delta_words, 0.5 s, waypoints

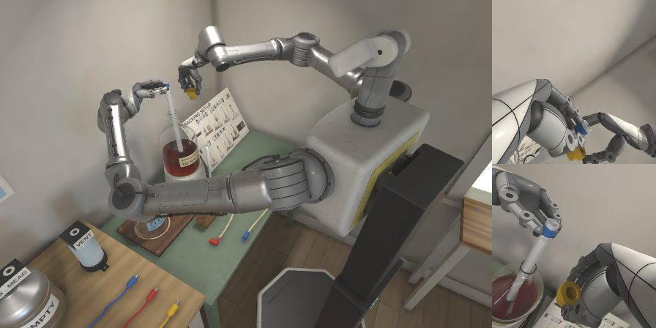R -214 578 1040, 0 100 0, -84 0 55, 34, tips 14 24 134, 25 74 135, 7 74 136, -11 68 132. L -304 532 980, 90 -1 44, 44 0 -90, 13, tips 16 -34 134, 25 -64 136, 6 -63 135, -11 -60 132. Base. Camera 1107, 0 69 73, 100 0 0

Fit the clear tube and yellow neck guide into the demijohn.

R right 1 away 1 cw 1 close 14t500518496i498488497m500495498r500501500 L down 17 near 1 tipaway 0 close 13t504479493i499509497m500505497r500505498 B500500500
